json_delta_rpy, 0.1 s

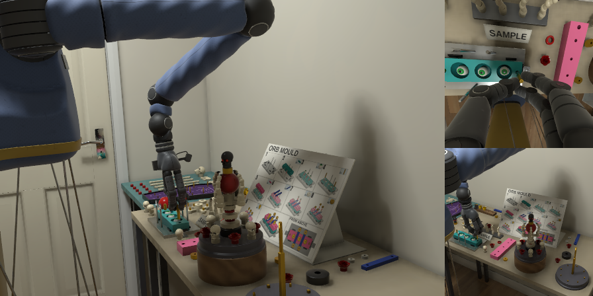R 457 -1 100, 8 -14 -99, 1 -99 14, 0, tips 0 -9 176, 15 13 178, -15 2 175. Base. Camera 50 -1443 505, 37 92 -15, 92 -38 -5

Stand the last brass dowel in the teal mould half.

{"arm": {"position": {"x": 0.1, "y": 0.0, "z": -2.2}, "rotation": {"roll": 0.2, "pitch": 0.2, "yaw": -0.1}}}
